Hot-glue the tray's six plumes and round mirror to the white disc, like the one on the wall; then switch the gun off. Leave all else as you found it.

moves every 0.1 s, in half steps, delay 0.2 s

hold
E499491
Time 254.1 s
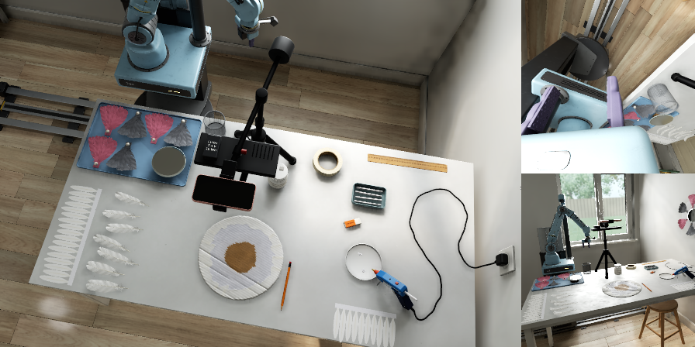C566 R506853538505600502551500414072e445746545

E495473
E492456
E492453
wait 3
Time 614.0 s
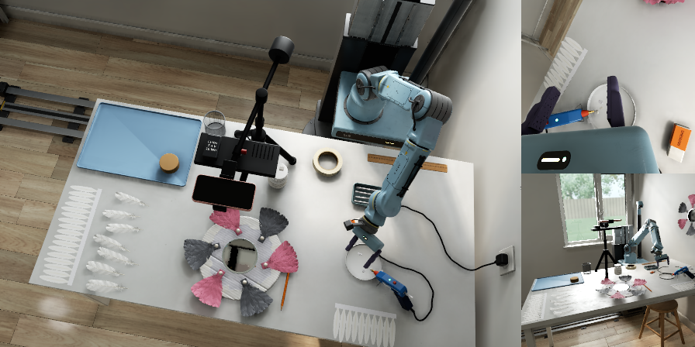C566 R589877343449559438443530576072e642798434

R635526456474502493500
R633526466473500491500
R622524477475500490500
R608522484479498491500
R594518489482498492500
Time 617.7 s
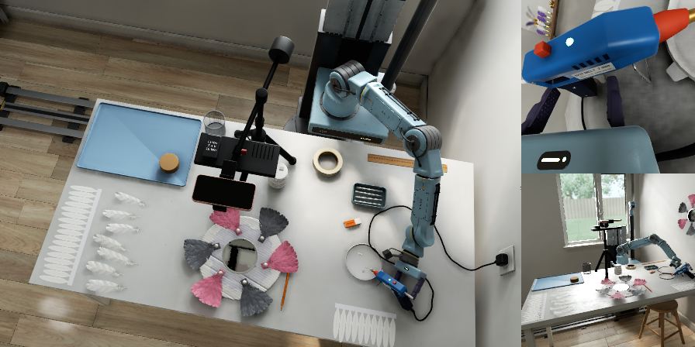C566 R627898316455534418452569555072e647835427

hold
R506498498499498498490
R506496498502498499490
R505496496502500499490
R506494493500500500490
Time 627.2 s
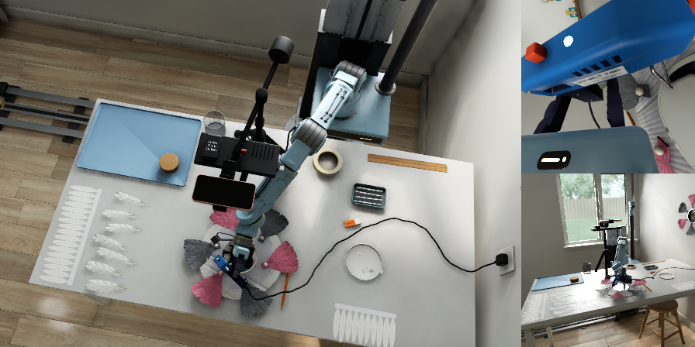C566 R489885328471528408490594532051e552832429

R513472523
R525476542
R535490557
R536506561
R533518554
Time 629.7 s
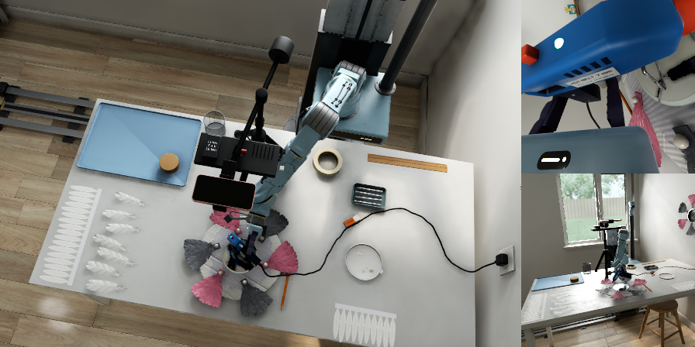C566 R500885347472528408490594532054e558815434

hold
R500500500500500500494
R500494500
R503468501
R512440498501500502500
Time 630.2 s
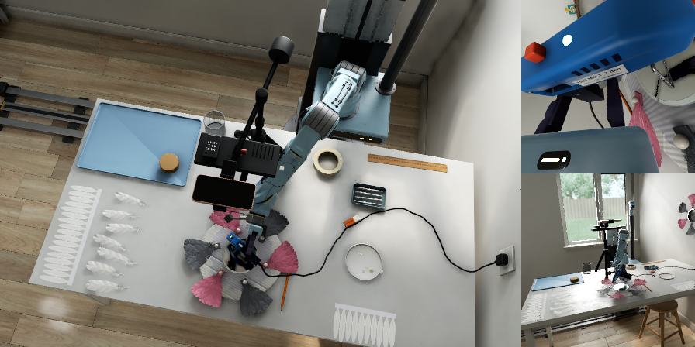C566 R500885347472528408490594532050e558815434

R538428492504500505500
R563432484507500506500
R578432481505502507500
R583436481505502507500
R586436480507500508500
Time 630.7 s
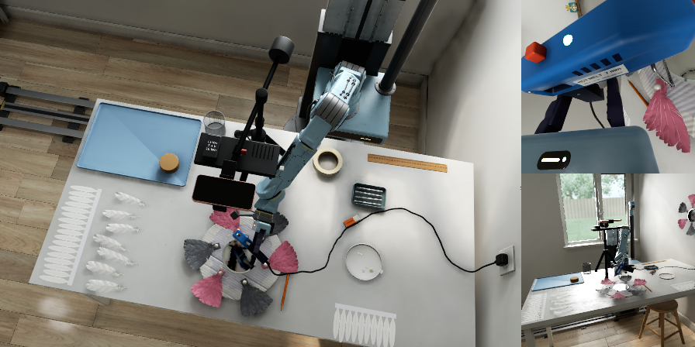C566 R508870345471530409488593535050e567805438

R586436480507502508500
R588436477507502508500
R586440480507500508500
R588446479507500508500
R594456477505502509500
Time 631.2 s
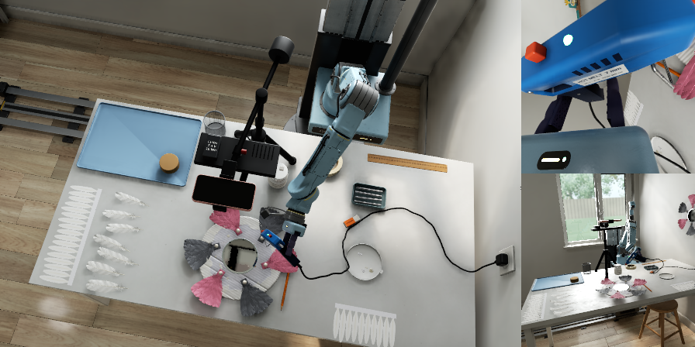C566 R531853340467533412482590540050e587794442

R599468475505502509500
R601480474506500510500
R601494474506500510500
R601510474505502509500
R599524475504502509500
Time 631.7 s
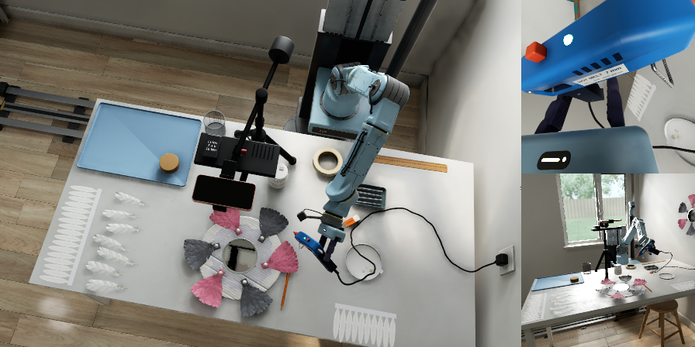C566 R557843333464536414475585546050e610792444

R596538476504500509500
R591548476504500509500
R588556477502500510500
R584566478502500510500
R578570479501500508500
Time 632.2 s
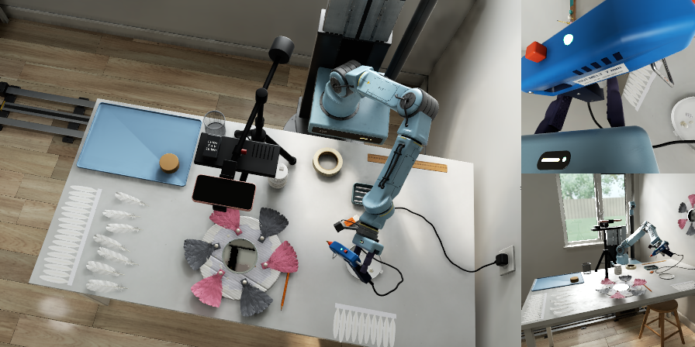C566 R583850326460537416469581550050e636805439

R578574479501500508500
R576572479501500508500
R575570482503500507500
R576574479503500507500
R578574479501500508500
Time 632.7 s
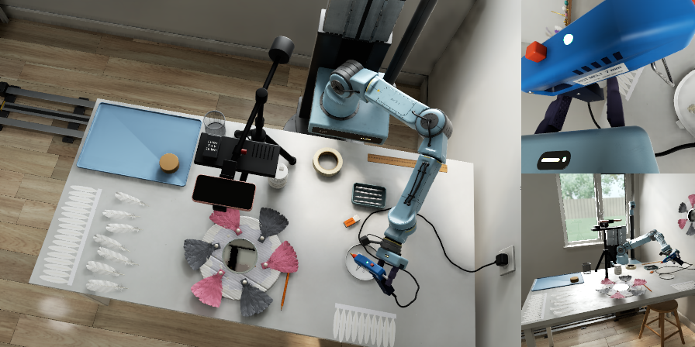C566 R605869320457534416463577551050e656828436

R572574481501500508500
R557570487
R535564491501500502500
R516554496501500502500
R504540499
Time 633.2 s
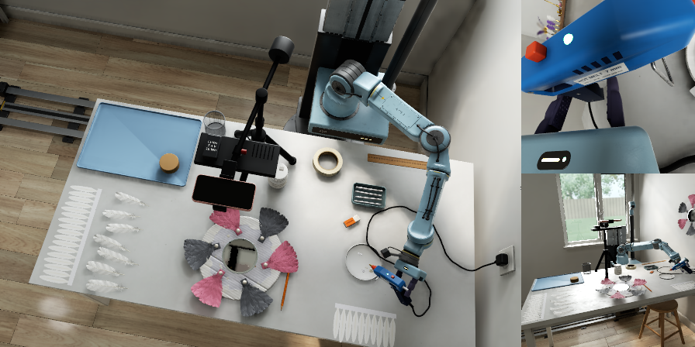C566 R625889315455533417458574553050e665853435

R498520501
R498506501
hold
hold
hold
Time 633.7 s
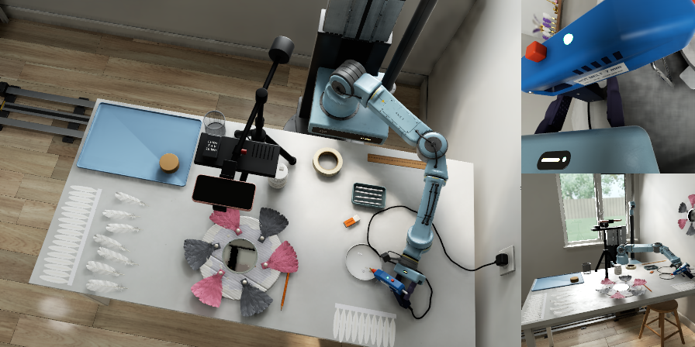C566 R626898314455533417457574553050e666861434

R497504503500500500510
R496506506500500500512
R496504506
R496502506500500500510
R496502506
R498498507
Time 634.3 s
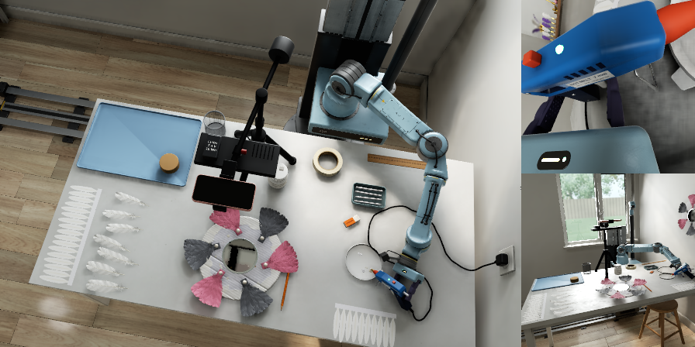C566 R626899315455533417457573553062e667862435

R509486524
R523472543
R533462558
R533460562
R529466553
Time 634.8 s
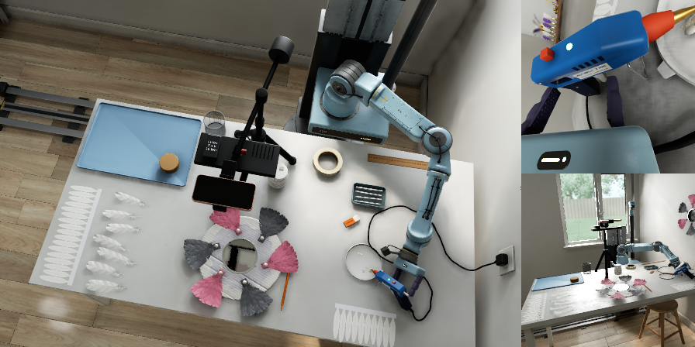C566 R628896321455533417457574553072e671858439

R521476537
R509490518
R502496506
hold
hold
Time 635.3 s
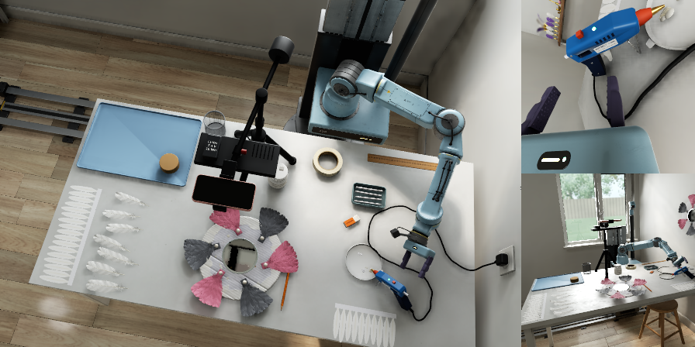C566 R634889333455533417457574553072e680850451

R470498505507506502494
R437494514517514500486
R409490520523518500500
R402490523528520500488e445428468
R393490524530522499500e437434464
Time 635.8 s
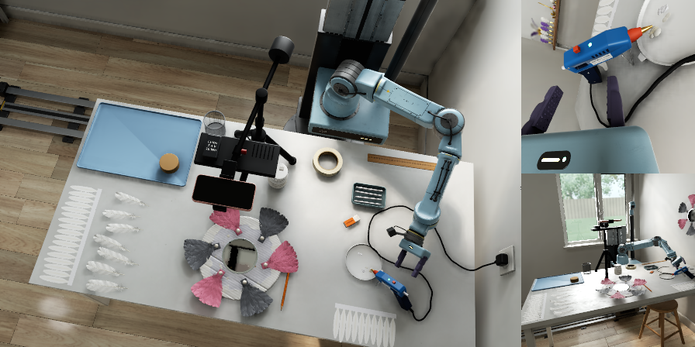C566 R627888334451538422460570559062e676844449

R393490524530522499490e432442464
R393490524530522499500e431450465
R395490523528520500491
R393490522528518500500
R394490519526516501494
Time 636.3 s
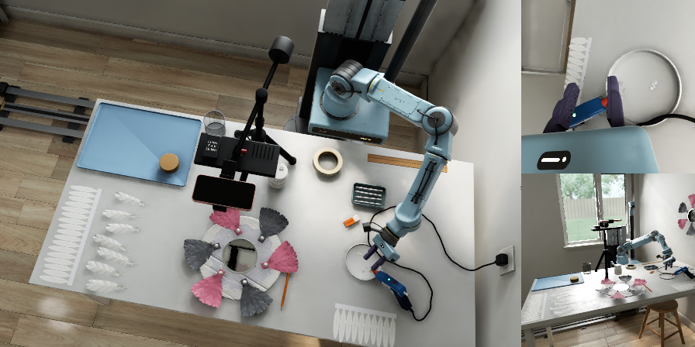C566 R599885341437556446474551582042e660828439

R391492516524512501500
R394494513522506502495
R394496509519502504500
R393496505517500504497e431500471
R392500503517496504500
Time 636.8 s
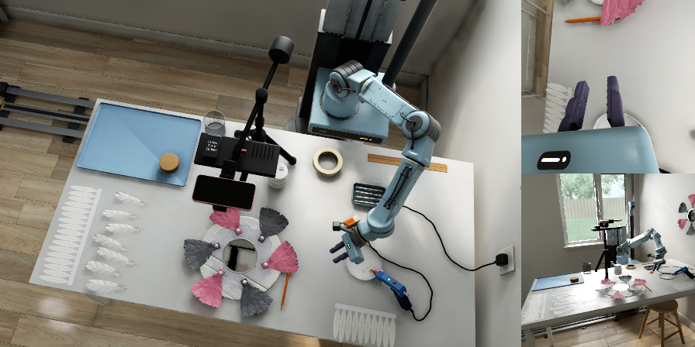C566 R570883346431566469485529594025e639820430

R393502501515492505500
R394502498510488505500
R396504493508484505500
R396508491508482505500
R393510490508478505497
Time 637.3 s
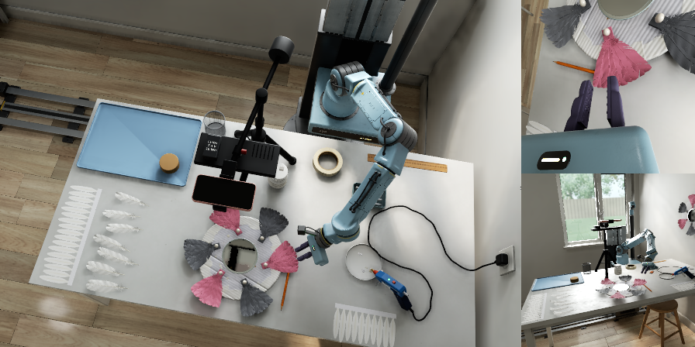C566 R540883346430566475479515597022e618820423

R392510488506476504500
R394508485504474505500
R395510485504472505500
R397510484504472505500
R400510485503474503500
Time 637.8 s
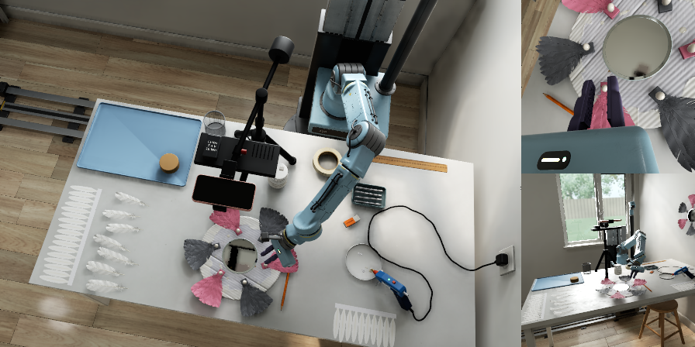C566 R511885343432565466459506591019e592821421

R404510485503476503500
R425506490501480504500
R448506492501486504500
R474502495501492502500
hold
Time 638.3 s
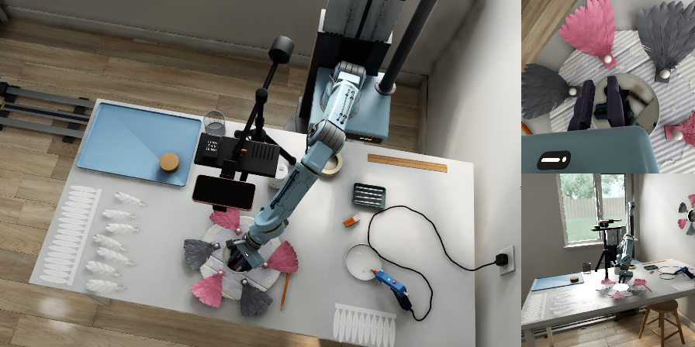C566 R485888340439564453440501580019e563828425

hold
hold
hold
hold
R488514490
R476530477
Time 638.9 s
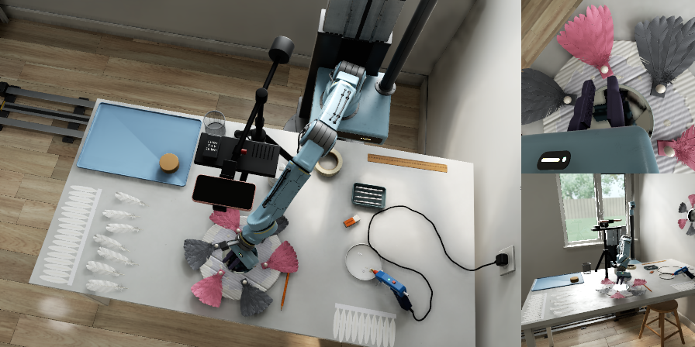C566 R482888339440564452437500578019e559829426

R474540476
R478534481
R486528486
R491526493500500500497
R498512494
